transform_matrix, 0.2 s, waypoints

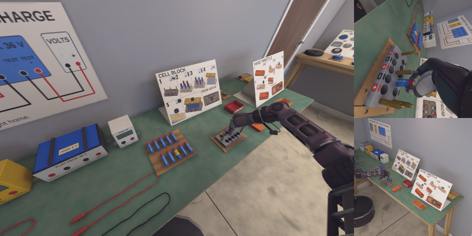R 585 -202 67, 46 21 -86, -34 94 4, 7, tips 13 25 104, 13 51 106, 6 38 52, -8 36 47, -18 35 43. Base. Camera 132 11 528, 70 12 -70, 17 -99 0
matrix: -0.819 -0.338 0.464 0.585 -0.271 0.940 0.207 -0.202 -0.506 0.044 -0.861 0.067; gripper: 0.007; thumb: 0.013 0.025 0.104; index: 0.013 0.051 0.106; middle: 0.006 0.038 0.052; ring: -0.008 0.036 0.047; little: -0.018 0.035 0.043
base: 0.000 0.000 0.000

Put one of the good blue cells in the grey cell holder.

matrix: -0.818 -0.338 0.465 0.585 -0.271 0.940 0.207 -0.202 -0.507 0.043 -0.861 0.065; gripper: 0.000; thumb: 0.014 0.036 0.101; index: 0.014 0.041 0.103; ring: -0.008 0.035 0.048
